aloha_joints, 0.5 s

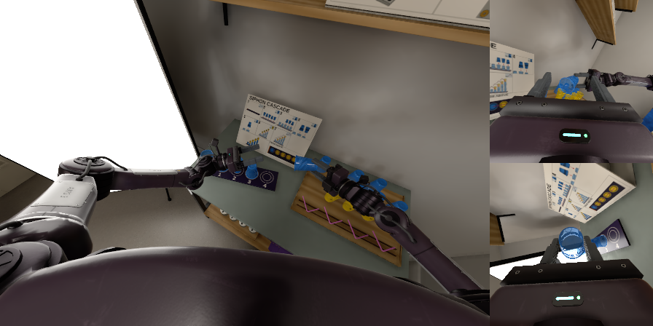R joints -23 54 -6 110 -11 8 -50, 507 -240 1015, 79 55 -29, -22 -18 -96, 48. L joints 57 38 -110 80 46 38 -83, 517 -9 1067, 25 -95 20, -92 -17 35, 78. Torso joints 864. Base. Camera 126 6 1563, 56 5 -83, 9 -100 0
[0.995, 0.666, -1.921, 1.391, 0.798, 0.664, -1.452, 0.71, -0.397, 0.947, -0.111, 1.918, -0.197, 0.146, -0.868, 0.43, 0.864, 0.000, 0.000, 0.000]

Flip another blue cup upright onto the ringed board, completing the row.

[0.822, 0.417, -1.779, 1.102, 0.913, 0.908, -1.380, 0.71, -0.398, 0.818, -0.136, 1.891, -0.259, 0.425, -0.650, 0.43, 0.863, 0.000, 0.000, 0.000]
